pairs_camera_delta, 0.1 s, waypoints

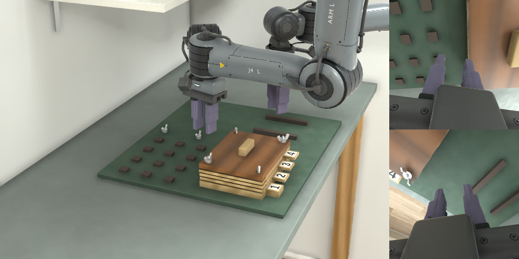R 205 -58 1602, 1 91 41, -42 -37 83, 28. L 24 -10 1521, 1 91 41, 76 26 -60, 29. Base. Camera 737, -1 -91 -41

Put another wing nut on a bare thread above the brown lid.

R: position x=-5 y=-23 z=+69 rotation rx=+0.3 ry=-13.8 rz=-6.1 | L: position x=-7 y=-9 z=+78 rotation rx=-0.2 ry=-7.7 rz=-3.4 | base forward=+0 left=+0 turn_left=+0.0
